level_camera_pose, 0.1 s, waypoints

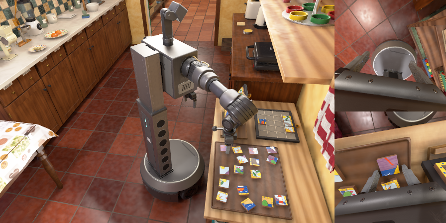R 286 1078 966, 0 100 0, 13 0 99, 63. L 107 1182 1566, 0 100 0, 55 0 -84, 110. Base. Camera 1826, -5 63 78, 100 7 0
R571769492500600500513500599063 L527796642500600500555500416110 B500500500

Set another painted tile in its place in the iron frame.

R571770491500600500512500599048
